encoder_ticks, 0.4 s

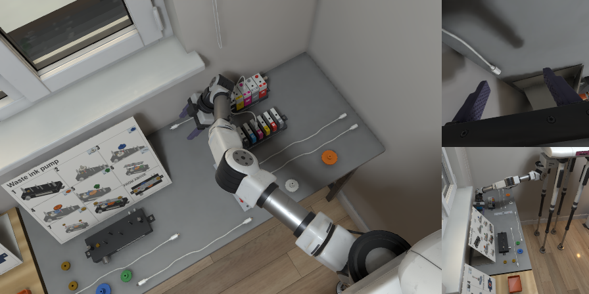R joints -26 94 124 59 -74 -80 60, 911 154 60, 11 64 -76, -99 17 -1, 82. Torso joints 653. Base. Camera 309 246 1245, 37 -12 -92, -49 -87 -8
1756,3117,3462,2720,1209,1138,2730,82,653,0,0,2048

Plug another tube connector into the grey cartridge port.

1762,3088,3465,2672,1222,1163,2755,82,653,0,0,2048
